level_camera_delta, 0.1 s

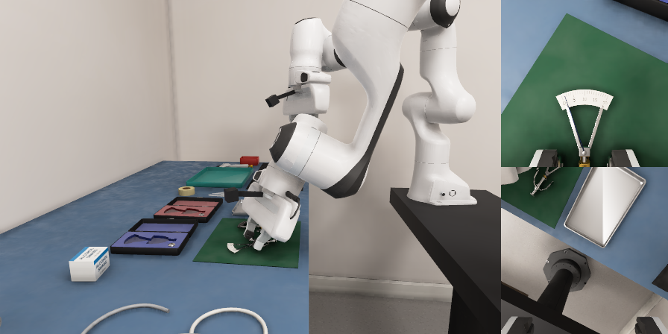R 142 87 955, -5 99 -10, -34 8 94, 80. L 2 303 701, -47 87 -17, -33 0 94, 42. Camera 1124, 0 20 98, 100 2 0

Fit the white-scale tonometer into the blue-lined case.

L500500500500500500492
